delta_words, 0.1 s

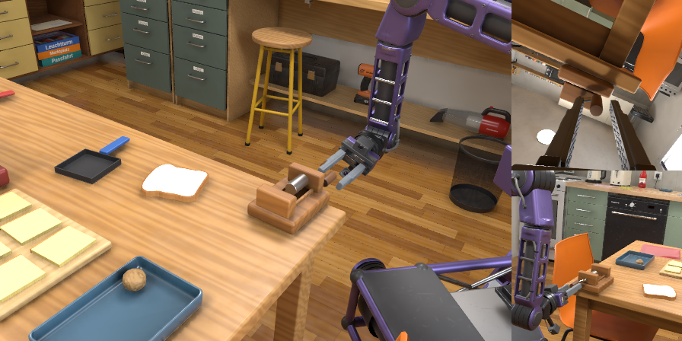R 174 484 808, -59 -1 -81, 77 32 -56, 36. Camera 1258, 2 51 86, 100 -5 0

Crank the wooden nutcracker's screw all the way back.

R left 7 near 10 tipnear 2 tipright 4 close 36
